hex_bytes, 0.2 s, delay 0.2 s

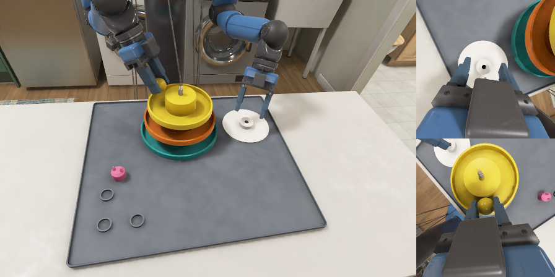R -91 412 563, 47 87 -17, -34 0 -94, 36. L 178 495 582, -17 87 -47, -94 0 34, 66. Base. Camera 567, 7 73 67, 100 -10 0

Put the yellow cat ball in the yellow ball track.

7B380387680A7FE7FA7D17918018C08008008004CC800800800
